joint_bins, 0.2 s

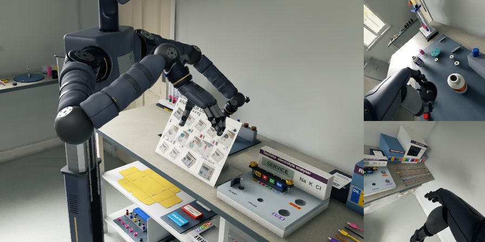R joints 68 61 -46 126 64 -96 53, 487 -257 459, 0 0 -100, 100 0 0, 96, tips 15 -12 123, 21 106 124, 4 106 125, -13 107 122, -28 104 102. L joints 57 64 -96 70 77 -87 165, 362 561 92, 0 -1 -100, 89 -45 0, 52, tips 15 -14 124, 24 -81 125, 6 -80 125, -10 -42 56, -22 -41 51. Torso joints 917. Base. Camera 758 -1228 894, -30 87 -39, 94 33 3

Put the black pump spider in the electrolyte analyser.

128 129 128 128 128 129 128 255 128 128 128 128 128 128 128 128 128 128 128 128 128 128 128 141 114 131 130 113 113 114 98 128 128 128 128 128 128 128 128 128 128 128 128 128 128 128 128 128 128 128
